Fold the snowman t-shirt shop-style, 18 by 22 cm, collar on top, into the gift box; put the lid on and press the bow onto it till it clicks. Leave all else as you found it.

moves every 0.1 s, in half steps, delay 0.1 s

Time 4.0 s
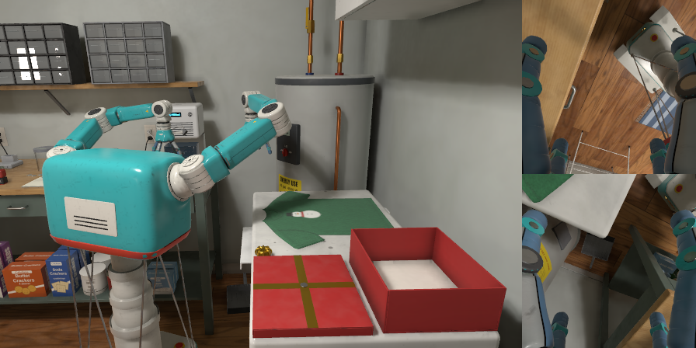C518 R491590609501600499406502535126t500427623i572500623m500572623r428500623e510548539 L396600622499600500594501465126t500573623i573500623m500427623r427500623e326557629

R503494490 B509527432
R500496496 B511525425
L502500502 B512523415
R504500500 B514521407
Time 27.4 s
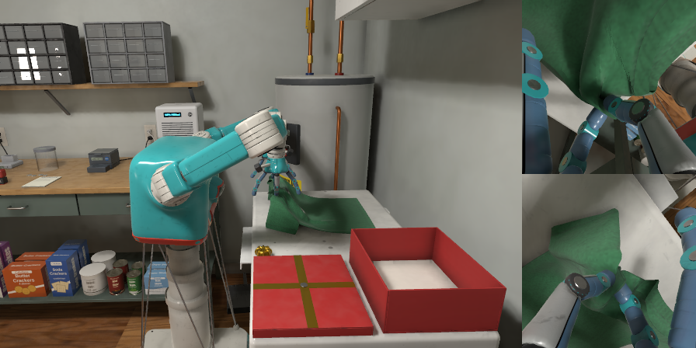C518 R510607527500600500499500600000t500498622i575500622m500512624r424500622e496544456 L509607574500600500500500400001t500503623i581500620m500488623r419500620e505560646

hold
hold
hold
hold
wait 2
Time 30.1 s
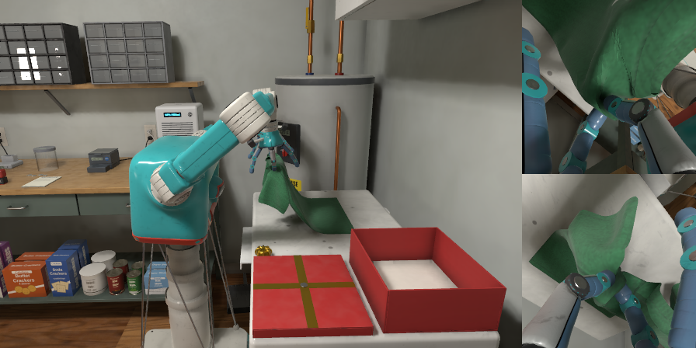C518 R508583527514599501498500600000t500498622i575500622m500512624r424500622e486532455 L507583574514599500501500400001t500503623i582500619m500488623r418500619e498545645

R486438500499500488500 L488438501501500488500e468450499
R486438500501502488500 L486440500501500488500e472458497
R488440499500502486500 L486440500500500486500e464454498
R486440500500500482500 L486440502500500482500e460454500
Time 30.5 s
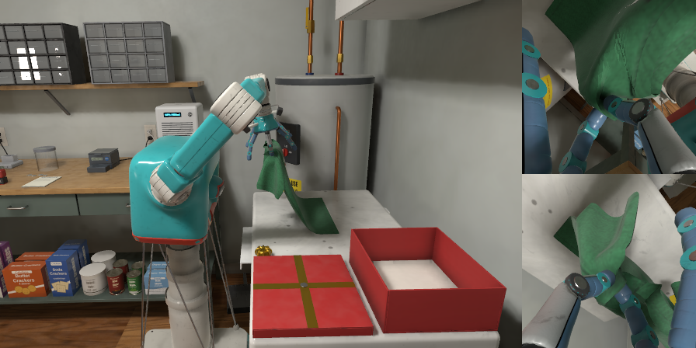C518 R506570527522597501499500600000t500498622i575500622m500512624r424500622e481527456 L505570574523597500501500400001t500503623i582500619m500488623r418500619e491534644

R484438500500500480500 L484440500500500480500e466460498
R482440500500500482500 L482440500500500480500e462460498
R482442500500500482500 L482440500500500482500e454458499
R482440500500500480500 L482440500500498482500e458464499
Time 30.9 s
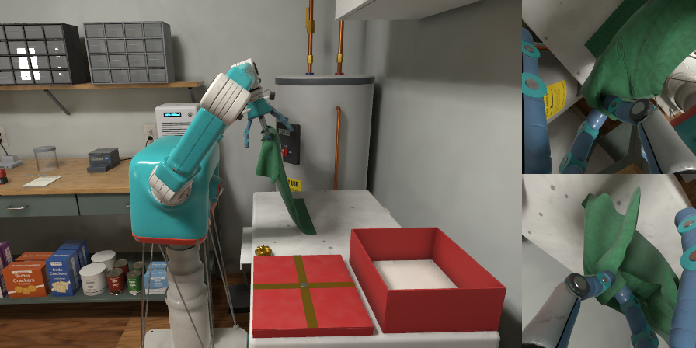C518 R503557527536593501499500600000t500498622i575500622m500512624r424500622e475522456 L502557574536593500500500400001t500503623i583500619m500488623r417500619e482525644

R480440500500500480500 L480440500500498480500e461468496
R480440498500500482500 L480440500500500480500e454464499
R478440498500500482500 L478442500500500482500e454468499
R478442500500500480500 L476442501500500482500e463476496
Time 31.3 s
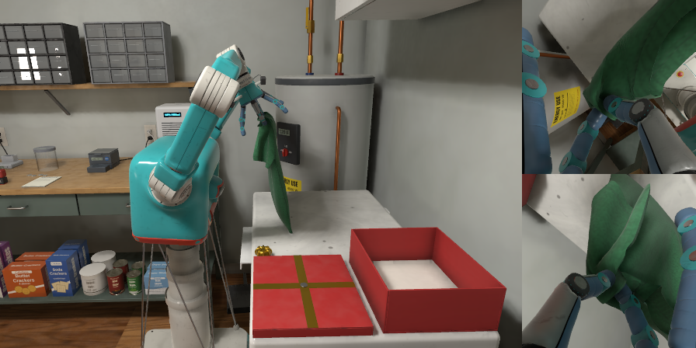C518 R499544526549587501499500600000t500498622i575500622m500512623r424500622e468517457 L499544574549587500501500400001t500503623i583500619m500488623r417500619e472518643

R480448500500500482500 L480446500500500482500e471482495
R482454500498502486500 L482452500500500484500
R484462500499502488500 L484464500501500488500
R488472499501500490500 L488474501501500492500
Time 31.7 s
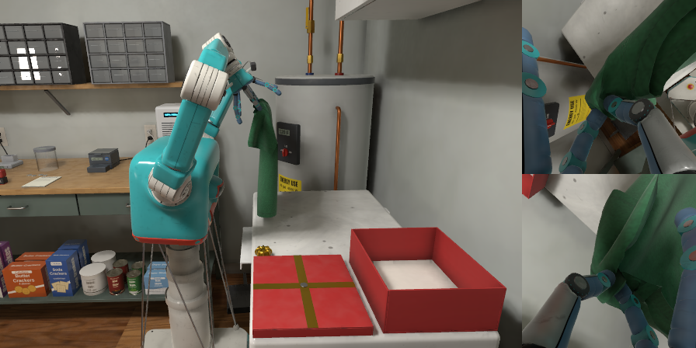C518 R495534526559581500499500600000t500498622i575500622m500512623r424500622e463514458 L495534574559580500501500400001t500503623i583500619m500488623r417500619e467514642

R494484499 L494484501
L498494500500500498500
R500498500
hold
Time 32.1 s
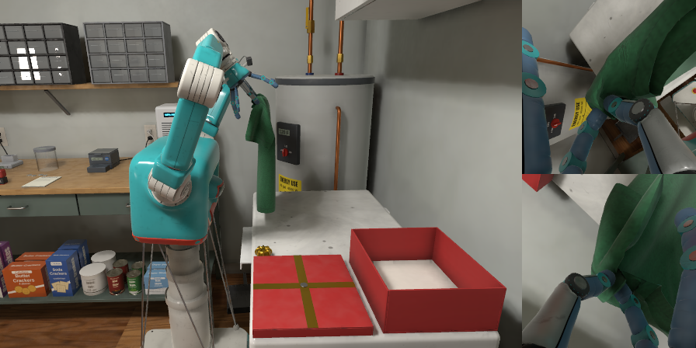C518 R495531526562579501499500600000t500498622i575500622m500512623r424500622e463514458 L494531574562579500500500400001t500503623i583500619m500488623r417500619e466514642

hold
hold
hold
hold
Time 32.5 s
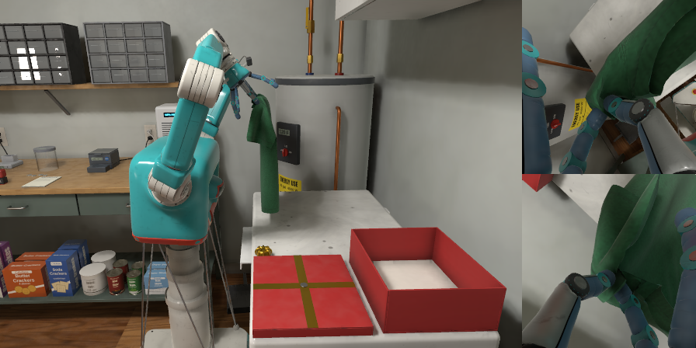C518 R495531526561579501499500600000t500498622i575500622m500512623r424500622e463514458 L494531574562579500501500400001t500503623i583500619m500488623r417500619e466514642

hold
hold
hold
hold
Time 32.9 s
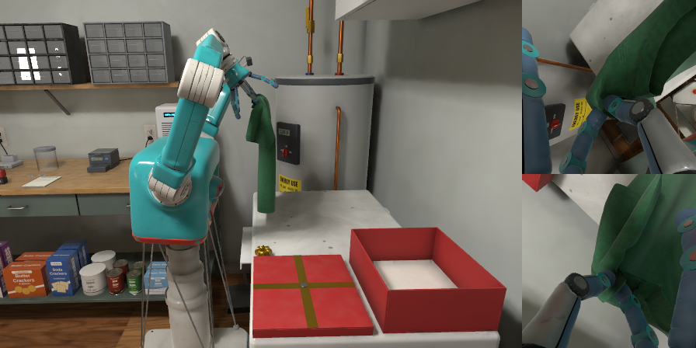C518 R495531526561579501499500600000t500498622i575500622m500512623r424500622e463514458 L494531574562579500501500400001t500503623i583500619m500488623r417500619e466514642

hold
hold
hold
hold
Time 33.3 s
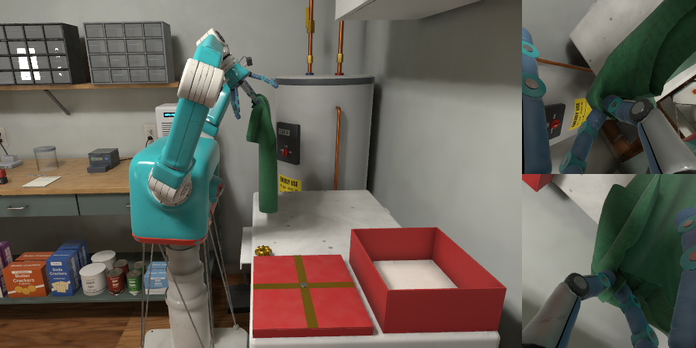C518 R495531526561579501499500600000t500498622i575500622m500512623r424500622e463514458 L494531574562579500501500400001t500503623i583500619m500488623r417500619e466514642

hold
hold
hold
hold
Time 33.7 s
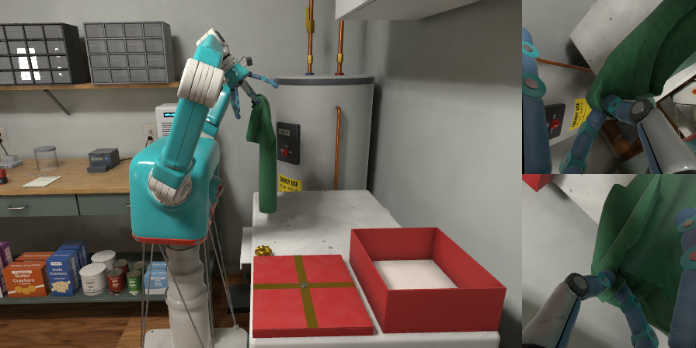C518 R495531526561579501499500600000t500498622i575500622m500512623r424500622e463514458 L494531574562579500501500400001t500503623i583500619m500488623r417500619e466514642

hold
hold
hold
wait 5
R482504500500500496500 L482504500500500496500
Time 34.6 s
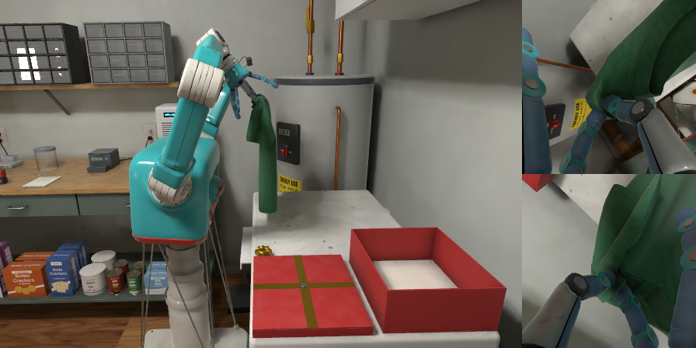C518 R495531526561579501499500600000t500498622i575500622m500512623r424500622e463514458 L494531574562579500501500400001t500503623i583500619m500488623r417500619e466514642

R464512500499500490500 L464510500501500490500
R456518499498500486500 L456518501500498486500
R464524500500500486500 L464526500498498486500
R490530501502500496500 L492532501500500496500
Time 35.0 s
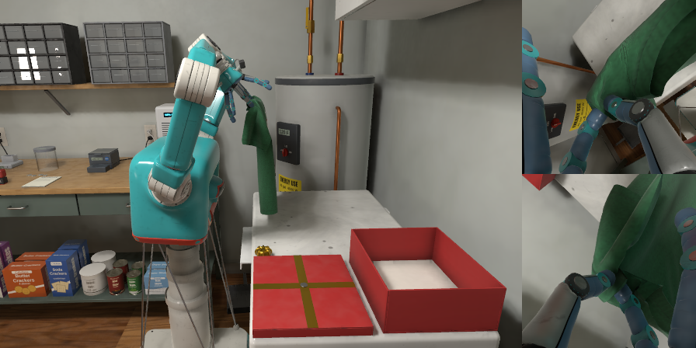C518 R488535526567574501499500600000t500498622i575500622m500512623r424500622e459513456 L487535574568574501501500400001t500503623i583500619m500488623r417500619e463513643

R518534500501500506500 L518534500501500506500
R542538499499500510500e523512493 L540536500499500510500
R550540499499502510500 L550538499499500510500
R550538501499502508500 L553538502501500510500
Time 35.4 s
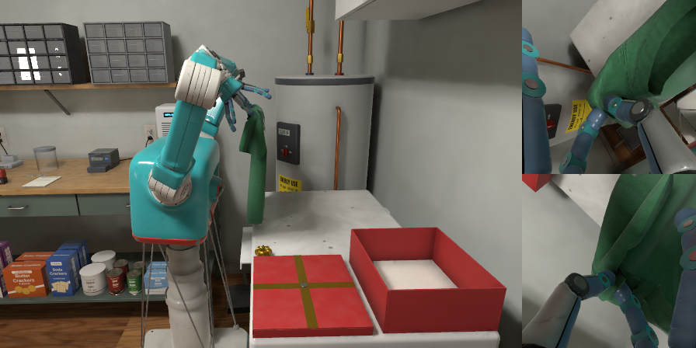C518 R493543526565576501499500600000t500498622i575500622m500512623r424500622e464516455 L492543574565576500501500400001t500503623i583500619m500488623r417500619e469516645

R550538501499500508500 L550538501501500508500e529520507
R550536501501500508500 L548534501499500508500e525520505
R546534499501500508500 L546532501499500508500e527520505
R546530499501500508500 L546532501499500508500
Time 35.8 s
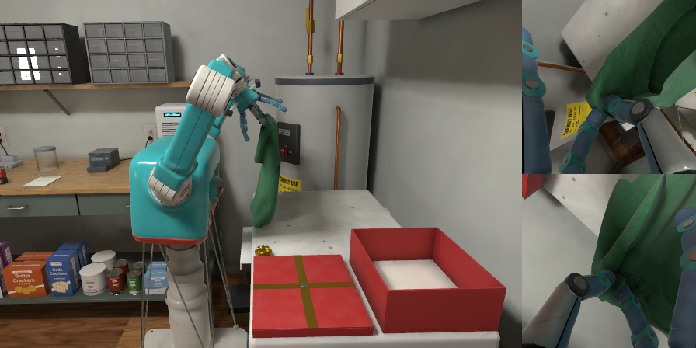C518 R504552527560580500499500600000t500498622i575500622m500512623r424500622e471520455 L503551574560580500501500400001t500503623i583500619m500488623r417500619e475521646

R546530501501500508500 L546530499501500508500
R546532501499500508500 L548530499501500508500
R546532499499500508500 L546532501501500508500
R546532499501500506500 L546532501499500506500
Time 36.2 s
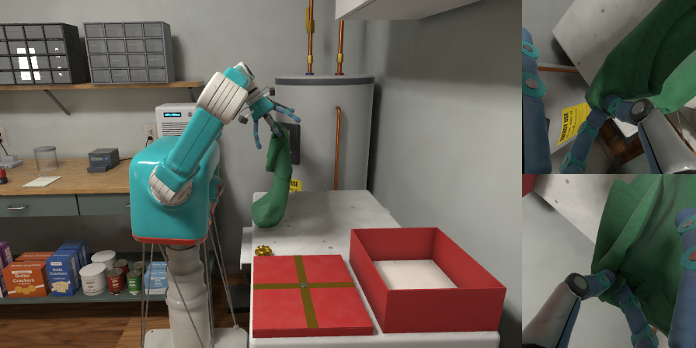C518 R514559527554584500499500600000t500498622i575500622m500512623r424500622e478524455 L514559574554584501501500400001t500503623i583500619m500488623r417500619e481525646

R546532499500500504500e520516502 L546530501498500504500
R544532499500500504500 L544532501500498504500
R544532501500500504500 L544532501500500504500
R546532499500500504500 L546532499500500504500
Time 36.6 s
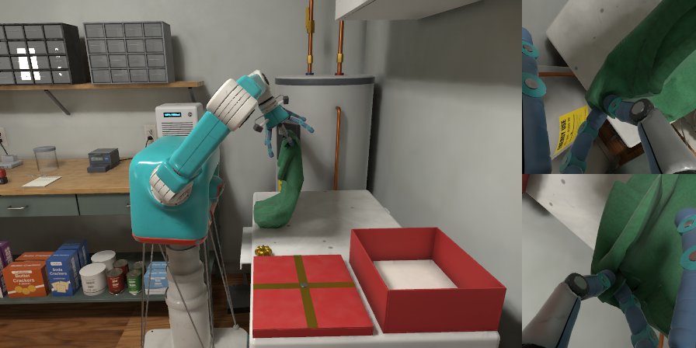C518 R524567527551586501499500600000t500498622i575500622m500512623r424500622e483528456 L524567575551586501501500400001t500503623i583500619m500488623r417500619e487530645

R546532499500500504500 L546532501498500504500
R544532499498500504500 L544532501
R544534501498500504500 L544532501500500502500e517518494
R544534501500500504500 L544532499500500504500e517518492
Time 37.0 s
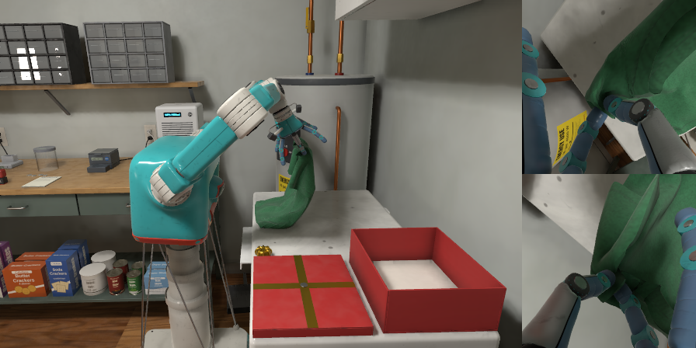C518 R534575527548588500499500600000t500498622i575500622m500512624r424500622e489533458 L534575575548588500501500400001t500503623i583500619m500488623r417500619e491535645

R544532499500500504500 L544532499500500504500e519522492
R544532499 L544534501500500504500e521524492
R544534499500502504500 L544534501498500504500
R542534499 L542532499498500504500
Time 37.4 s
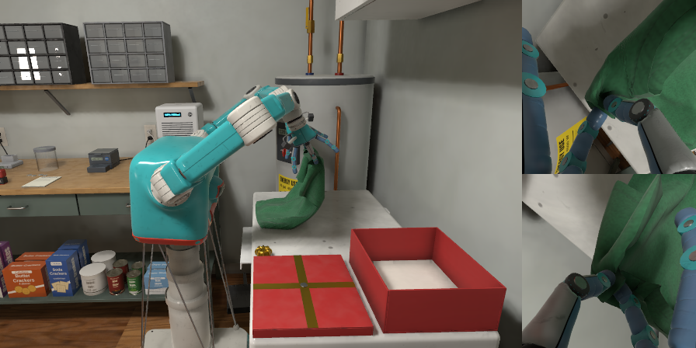C518 R544583527545589500499500600000t500498622i575500622m500512624r424500622e494538460 L544583575545589500501500400001t500503623i583500619m500488623r417500619e496540643

R542534499500500504500 L542534501
R542534499e520520514 L542534501500498502500
R542536499500500502500e518518516 L542534501500498504500
R542536499500500502500 L542534499500500504500
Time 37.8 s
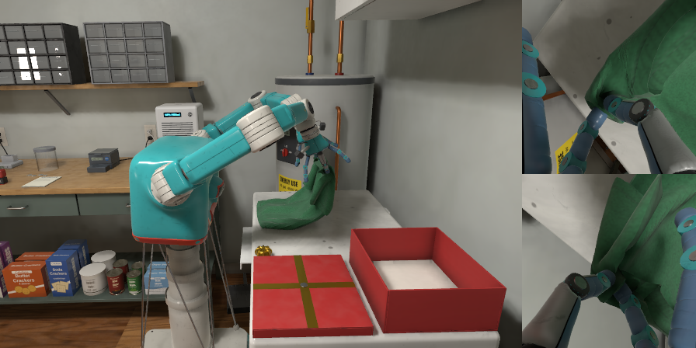C518 R554591527542591501499500600000t500498622i575500622m500512624r424500622e498543463 L554591575543590500501500400001t500503623i583500619m500488623r417500619e500546640

R542536499500500504500 L542536501
R542534499 L542536501500500502500
R540536500498500502500 L542534501498500502500
R540536500498500502500 L542536499498500502500
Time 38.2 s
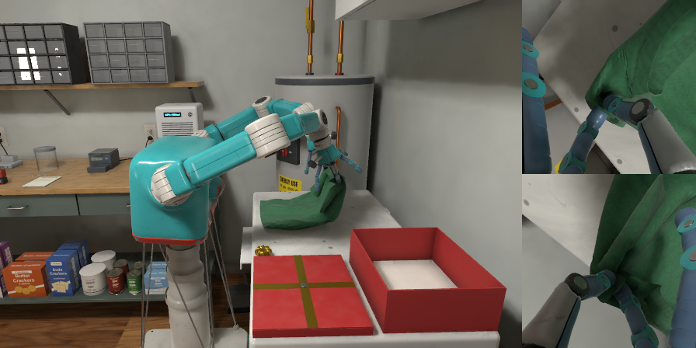C518 R564599527540592501499500600000t500498622i575500622m500512624r424500622e503550467 L563599575540592500501500400001t500503623i583500619m500488623r417500619e504552637

R542536499500500502500 L542536499500500502500
R540538500500500502500 L540536500500500502500
R538538500500500502500 L538536500500500502500
R538536500 L538538502
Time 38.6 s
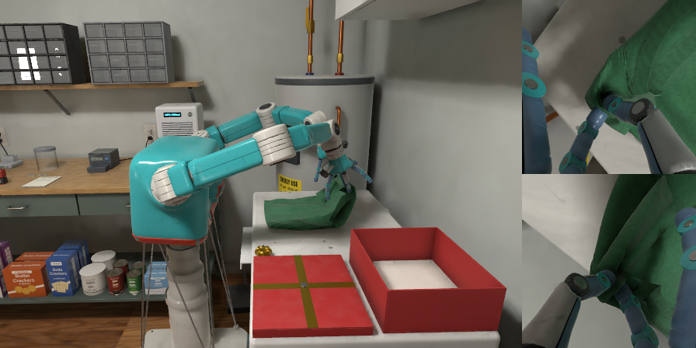C518 R573608527538593500499500600000t500498622i575500622m500512624r424500622e507557472 L573608575538592500501500400001t500503623i583500619m500488623r417500619e508559632

R538536500 L538538502
R536536500 L536534500
R530532499 L532530501
R522524498 L524524501
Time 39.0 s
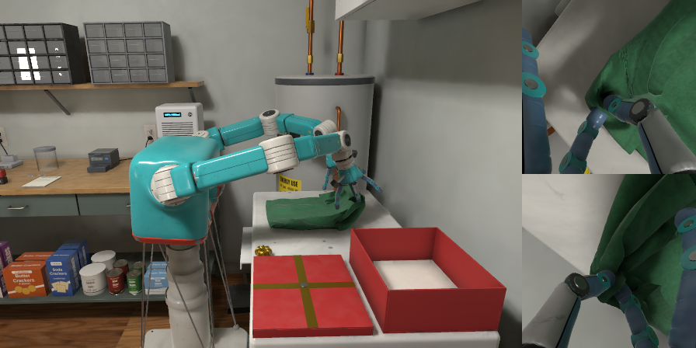C518 R582617527537593501498500600000t500498622i575500622m500512624r424500622e510564477 L581617575538593500501500400001t500503623i583500619m500488623r417500619e510565627

R516514498 L514516500
R508506501 L506506499
hold
hold
